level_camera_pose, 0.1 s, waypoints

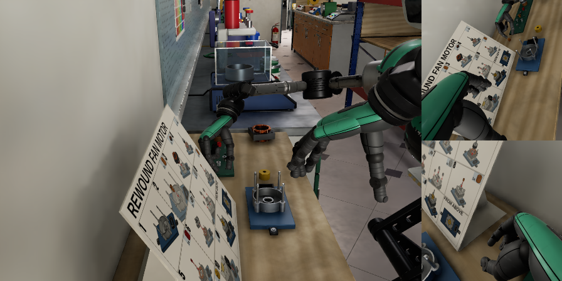R 15 431 850, 21 85 -48, -90 -2 -43, 11, tips 15 28 124, 16 64 125, 6 43 74, -10 40 66, -21 39 59. L 183 268 476, -1 100 1, 69 1 -72, 96, tips 15 12 123, 21 -106 124, 4 -106 125, -13 -107 122, -28 -104 102. Base. Camera 1363, -1 39 92, 100 3 0
R504608462521585452410498457011t500500500i500500500m500500500r500500500l500500500 L546567369499600501569501428096t500500500i500500500m500500500r500500500l500500500 B500500500

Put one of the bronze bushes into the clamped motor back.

R496613469538574445418501443013t500499501i500502501
